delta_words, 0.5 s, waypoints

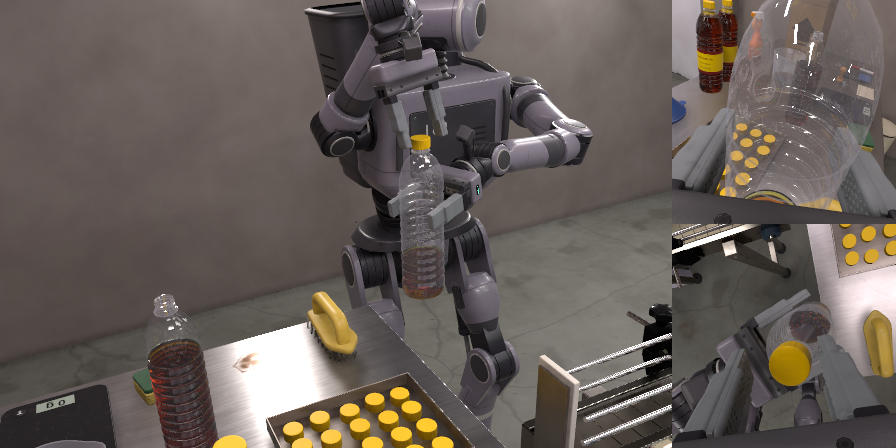R 116 285 998, 23 96 -16, -92 16 -35, 52. L 100 413 987, -72 18 -67, -68 0 73, 74. Camera 692, -3 39 92, 100 7 0

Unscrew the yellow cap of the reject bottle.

R down 4 away 1 tipaway 14 cw 47 tipleft 9 L up 1 tipaway 0 close 3
